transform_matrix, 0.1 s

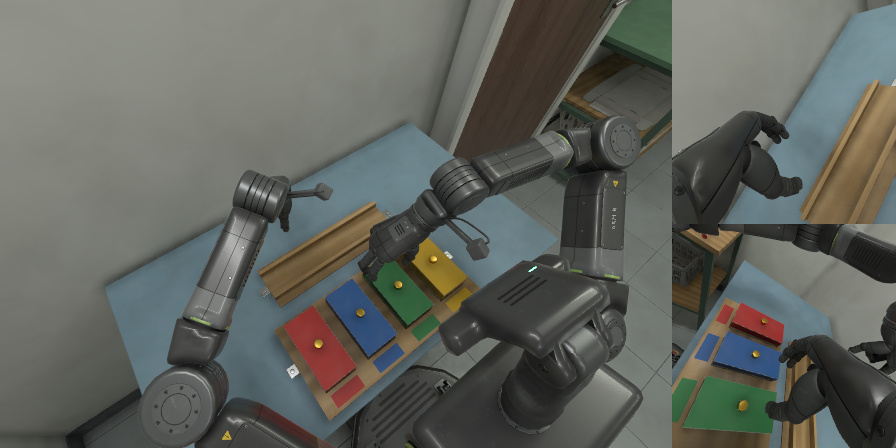R 381 -23 977, 1 -1 -100, 26 97 -1, 60, tips 15 9 124, 24 84 126, 6 84 126, -10 40 66, -21 39 59. L 621 79 977, 0 1 -100, -87 48 1, 59, tips 15 -10 125, 24 -84 126, 6 -84 125, -10 -40 66, -22 -39 59. Base. Camera 206 227 1586, 45 -31 -84, -58 -81 -1
right matrix: -0.966 0.259 0.005 0.381 0.259 0.966 -0.010 -0.023 -0.007 -0.008 -1.000 0.977; gripper: 0.060; thumb: 0.015 0.009 0.124; index: 0.024 0.084 0.126; middle: 0.006 0.084 0.126; ring: -0.010 0.040 0.066; little: -0.021 0.039 0.059
left matrix: -0.484 -0.875 -0.005 0.621 -0.875 0.484 0.007 0.079 -0.004 0.008 -1.000 0.977; gripper: 0.059; thumb: 0.015 -0.010 0.125; index: 0.024 -0.084 0.126; middle: 0.006 -0.084 0.125; ring: -0.010 -0.040 0.066; little: -0.022 -0.039 0.059
base: 0.000 0.000 0.000

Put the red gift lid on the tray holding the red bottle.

right matrix: -0.966 0.260 0.005 0.381 0.260 0.966 -0.009 -0.022 -0.007 -0.008 -1.000 0.977
left matrix: -0.484 -0.875 -0.005 0.621 -0.875 0.484 0.008 0.079 -0.004 0.008 -1.000 0.977; middle: 0.006 -0.085 0.125; little: -0.021 -0.039 0.060
